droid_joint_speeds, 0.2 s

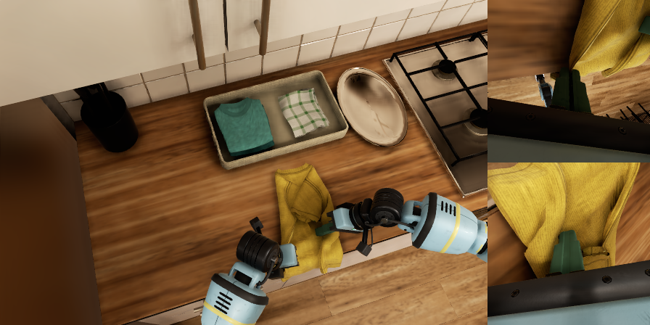R joints 125 14 -101 65 -58 52 51, 640 37 927, 11 60 -79, 14 78 61, 0. L joints 112 35 -70 80 -81 92 -145, 583 166 947, -7 -35 -93, -16 -92 36, 2. Torso joints 370. Base. Camera 448 320 1944, 40 -13 -91, -29 -96 1

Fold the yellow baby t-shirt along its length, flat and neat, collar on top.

[0.00, 0.00, 0.00, 0.00, 0.00, 0.00, 0.00, 1.00, -0.01, 0.02, 0.02, -0.01, 0.03, -0.01, 0.00, 1.00, 0.000, 0.000, 0.000, 0.00]
